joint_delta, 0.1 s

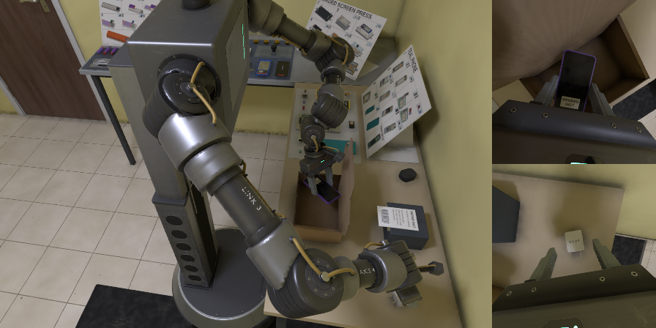R joints 54 39 -82 75 -40 -22 -93, 605 -280 73, 38 15 -91, 37 -93 0, 69. L joints 58 13 -101 107 -63 -49 -54, 384 29 99, 25 -25 -93, -72 -70 0, 58. Torso joints 932. Base. Camera 296 -702 981, -15 67 -73, 99 16 -5

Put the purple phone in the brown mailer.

R493481498471513498500500 L467506487455576489416490 B500500500
